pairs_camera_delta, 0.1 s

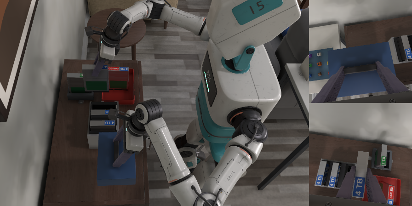R -237 -132 1190, -44 55 71, -7 -81 58, 26. L -127 167 1013, -43 56 71, -7 -80 59, 79. Base. Camera 1206, 9 -59 -80

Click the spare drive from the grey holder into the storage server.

R: position x=+23 y=+36 z=-9 rotation rx=-0.1 ry=-0.1 rz=-0.1 grip=-26 | L: position x=+1 y=-1 z=+0 rotation rx=+0.1 ry=-0.1 rz=+0.1 grip=-10 | base forward=+0 left=+0 turn_left=+0.0
